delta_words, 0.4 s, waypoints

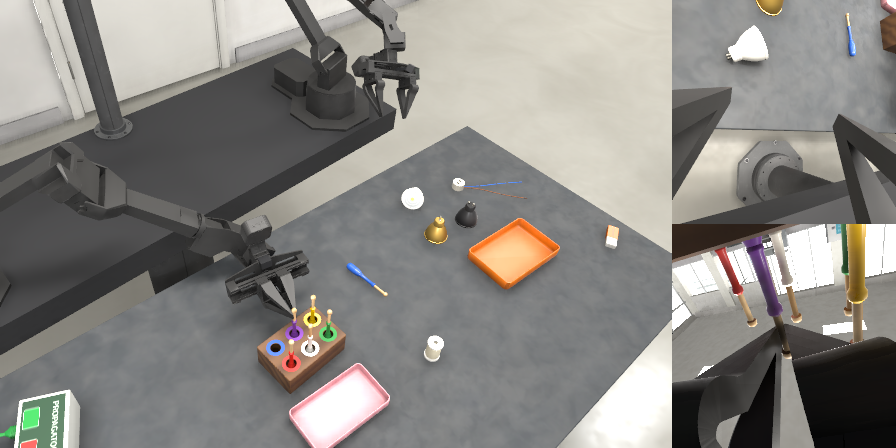R -33 755 532, 50 -14 -86, 86 -1 50, 4. L 161 687 1019, 8 72 -69, -83 -34 -45, 66. Camera 855, 4 72 70, 100 -6 0

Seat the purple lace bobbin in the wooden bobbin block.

R down 2 tipaway 1 open 16 L right 0 tipaway 0
